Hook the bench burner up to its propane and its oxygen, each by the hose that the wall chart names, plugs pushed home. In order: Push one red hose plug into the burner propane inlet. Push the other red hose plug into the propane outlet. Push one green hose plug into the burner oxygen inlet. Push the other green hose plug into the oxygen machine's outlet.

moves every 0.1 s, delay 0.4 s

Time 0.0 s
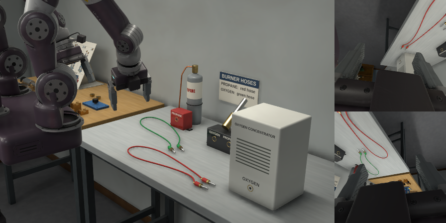C518 R471601572496590543409515461094e428499538 L425601625538590479563492578094e365499609

hold
R505500498499498498500
R514502494498495495500
R526504489496491491500
R538505484494488486500
R546506480493486482500
R550506478493486480500
R549505477492488478500
R547503476491491477500
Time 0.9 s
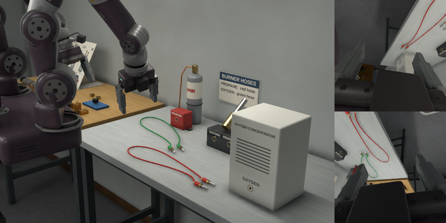C518 R479602568501592539416522451094e432499538 L425601625539590479562492578094e365499609

R545502476489494478500
R542500476487498479500
R538498476483501480500
R534496477480503481500
R532493478478502482500
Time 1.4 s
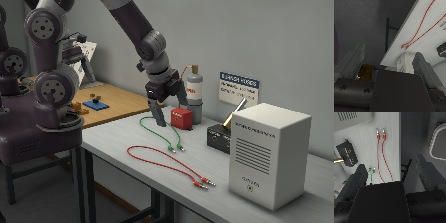C518 R506605556529591529442541430094e442501538 L426601625538590479562492578094e365499609

R533490478477500483500
R534488477478495484500e514506504 Le500499500
R535486476478490486500e512509499
R535484476480487487500e511510495 Le500499500
R534483478482485489500
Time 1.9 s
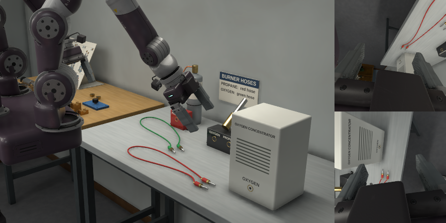C518 R526603543559581499455532417094e448503539 L425601625539590479562492578094e365499609

R528485483486487491500
R520490488490490493500
R511493494494494496500
hold
R500498500
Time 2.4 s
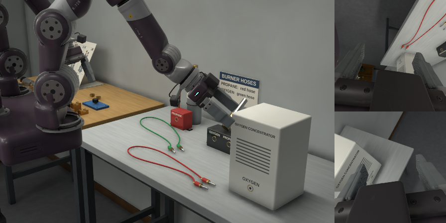C518 R544597532576563488478509403094e456507538 L426601625539590479562492578094e365499609

hold
hold
L499499500
hold
R498498500
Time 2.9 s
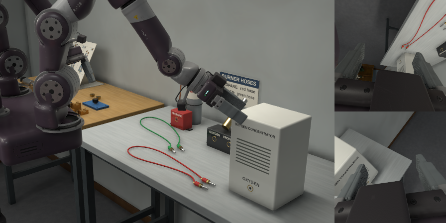C518 R550594529581557490488500401094e458509537 L426601625538590479563492578094e365499609

hold
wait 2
B503502498
B511508494
B521516488
B531522483
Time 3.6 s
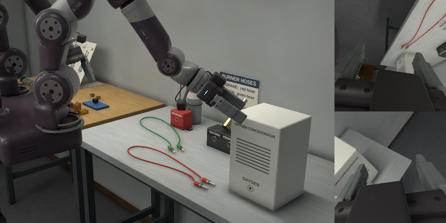C518 R550594529581557490488500401094e458509536 L425601625538590479563492578094e365499609

B539528478
B545532475
B549535473
B550535472
B549535472
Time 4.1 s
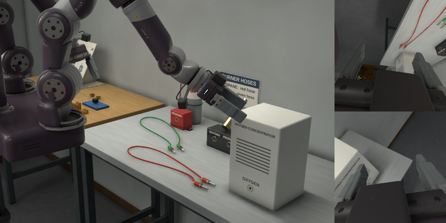C518 R550593532581557487484500401094e460509544 L430601633538590478565491575094e370499620

B546533474
B541529477
B533523481
B524517486
B514510492
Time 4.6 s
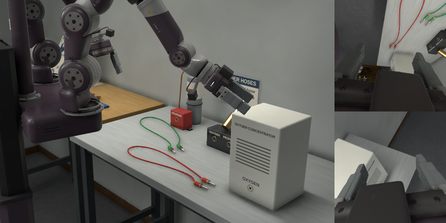C518 R556594546579557479475500403094e467509568 L446601658535590474572492569094e386499653

hold
hold
hold
hold
hold
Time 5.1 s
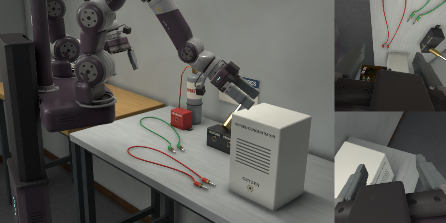C518 R562594557577557473468499405094e473509581 L460601676533590471577492563094e397499671

hold
hold
hold
hold
L503505497502505500484
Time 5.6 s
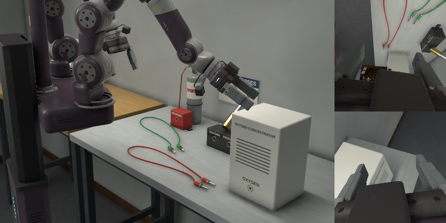C518 R561594555578557474468500405094e473509581 L459601674533590472577492563094e397499671

L509513494504511499468
L516520491506517498500
L520527487508521498484
L522531484510524497500
L524532483511526496484
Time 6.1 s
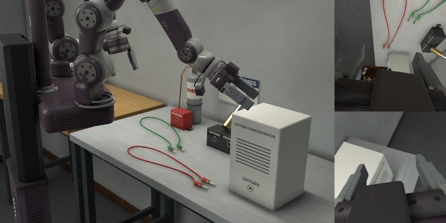C518 R561594555578557474468500405094e473509581 L460602674532590472579491561080e399499672

L524531482512526495500
L523530482513525495500
L522527483514523494500
L521525483515521493500
L521523483516520493500
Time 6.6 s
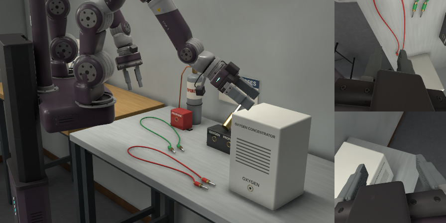C518 R562594555578557474468500405094e473509581 L472617667525594475595481523030e421504676

L521521483516520493500
L521520482515520492500
L521519482515520492500
L521517483514521491500
L521516483512522491500
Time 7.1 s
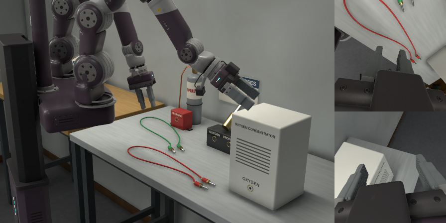C518 R562594555578557473468500405094e473509581 L484633657526596491593472475030e440515667

L521515482511523491500
L521515481511524491500
L521515480510525491500
L521515479508526490500
L520515479507526490500
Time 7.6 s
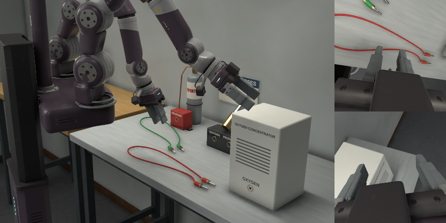C518 R562594555577557474468500405094e473509581 L496645647539592504571473435030e452526653

L519515478506527491500
L519514478505527490500
L518514478505527490500
L517514477504528490500
L516514477503528489500
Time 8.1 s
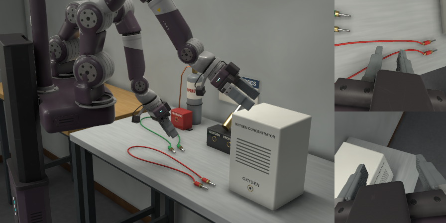C518 R562594555577557474468500405094e473509582 L508654636555584499529480406030e458540646

L516514477501528489500
L515513477500528489500
L514513478500527489500
L512512479499525489500
L509508484498519492500
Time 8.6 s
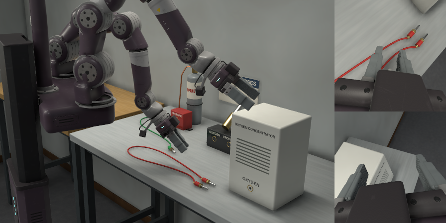C518 R562594555577557474468500405094e473509582 L517662625563575478480488403030e464554646

L505505490498513495500
L502502495499508497500
hold
hold
hold
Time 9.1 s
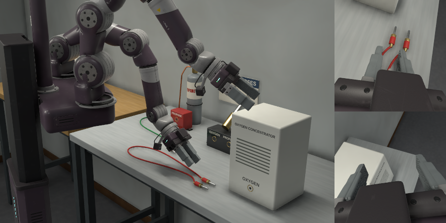C518 R562594555577557474468500405094e473509582 L526670613559563449436498423030e470569650

hold
hold
L499498500
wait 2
L498498501
hold
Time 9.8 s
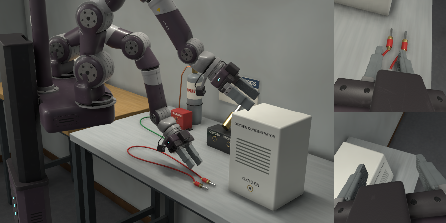C518 R562594555577557474468500405094e473509582 L527671611556560443429500430030e471571651

L500500500
L504504495
L509508490
L511512487500501499500
L511512486
L509511489
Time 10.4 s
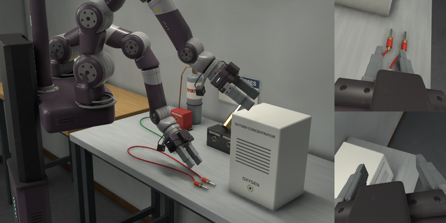C518 R562594555577557474468500405094e473509582 L527671611556560443429500430030e471571651

L506509493
L503508496
L501508497
L500505499
L499502500500500500470
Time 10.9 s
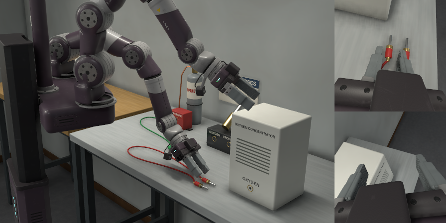C518 R562594555577557474468500405094e473509582 L533677604556560443428500430030e472580648

hold
hold
hold
L499497500
L499489500
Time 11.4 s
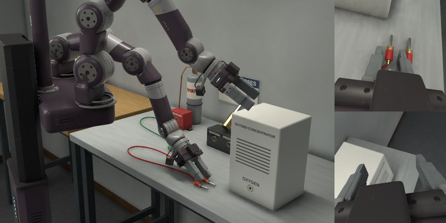C518 R562594555577557474468500405094e473509582 L535681603556560443428500430030e472585647

L500480502500499500500
L505475507500492499500
L510476514500484499500
L513483521501478499500
L516490526501473498500
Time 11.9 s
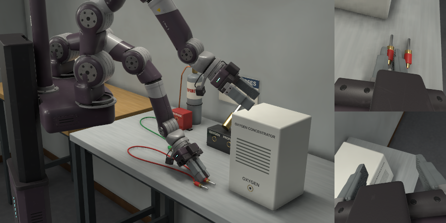C518 R562594555577557474468500405094e473509582 L535679603556560443428500430013e472583647

L516492527501471498500
L516492528501470499500
L515493529501470499500
L513494529501471499500
L511494530501470499500
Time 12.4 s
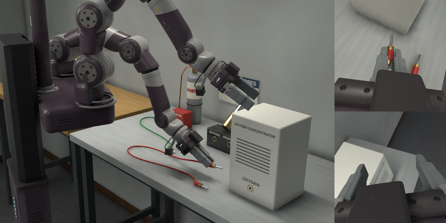C518 R562594555578557474468500405094e473509582 L541669611572559463454501411013e469573645

L511494531501470500500
L510493531501470500500
L508493530500470500500
L507494528500472501500
L505494526500474501500
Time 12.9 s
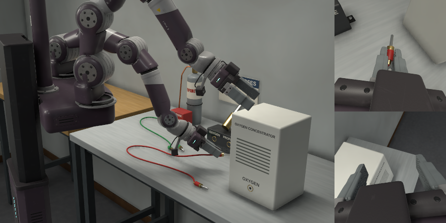C518 R562594555577557474468500405094e473509582 L549665626581558506507501400014e469573639

L503495520499480501500
L501496513499486501500
L500498507500492500500
hold
hold
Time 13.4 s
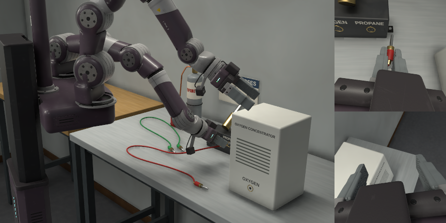C518 R562594555577557474468500405094e473509582 L555662642566559546556501417014e471580637

hold
hold
hold
L498498501
hold
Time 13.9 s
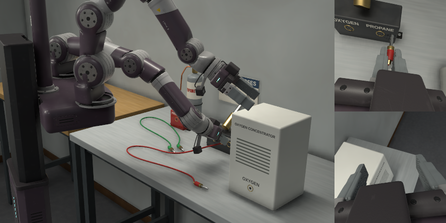C518 R562594555577557474468500405094e473509582 L556662645559560554567501426014e472585638

hold
L498499501
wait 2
L497503503
L495510509
L493516513500501499500
L492519514
L495517514500500499500
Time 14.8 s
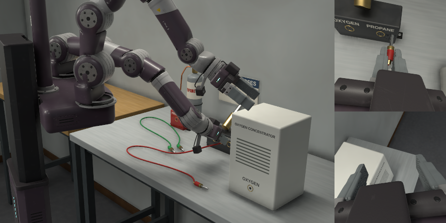C518 R562594555577557474468500405094e473509582 L556662645559560554567501426014e472584638

L500511512
L505503510
L507500509
L507499508
L507499508
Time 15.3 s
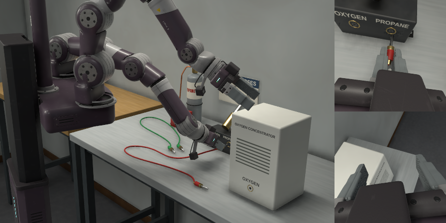C518 R562594555577557474468500405094e473509582 L553671652560559554567500425014e472588641

L507499508
L508498508
L510499510
L511499512
L512499513500500499500
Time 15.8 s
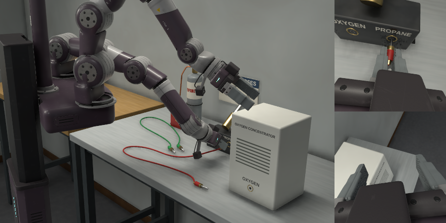C518 R562594555578557474468500405094e473509582 L557672656560559554567500426014e473592644

L515499515
L516499517500500499500
L517499518
L516499517501500498500
L512499514
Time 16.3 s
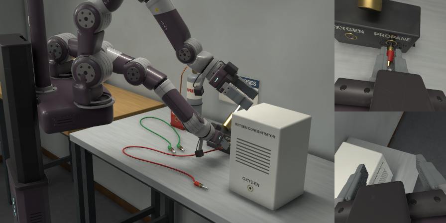C518 R561593554578557474468500405094e473509581 L559671658559561553567500425015e474594646

hold
hold
L506498508501500499500
L502498504500500500500
L499498501
L497497500
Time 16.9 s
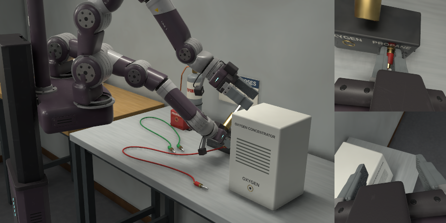C518 R561593554578557474468500405094e473509582 L562671660558562552566501425014e475597649

L496497499
hold
hold
hold
L497498500
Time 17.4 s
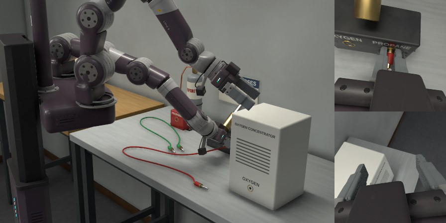C518 R562594556577557474468500405094e473509582 L562671660558563552566501425014e475594648

hold
L497498500500500500500
hold
L498498501
hold
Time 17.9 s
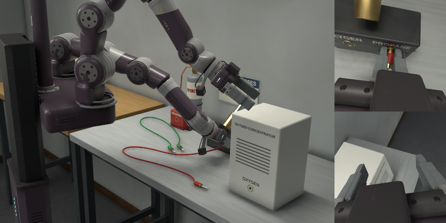C518 R562594555577557474468500405094e473509582 L562671660558563552566501425014e475594648

hold
hold
hold
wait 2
L498499501
hold
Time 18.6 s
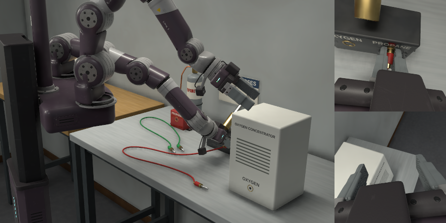C518 R562594555577557474468500405094e473509582 L562671660558563552566501425014e475594648

L498499501500500500516
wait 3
L498494499
L495484497
L492477492500503500500
L488477483501510499500
L485482473502518498500
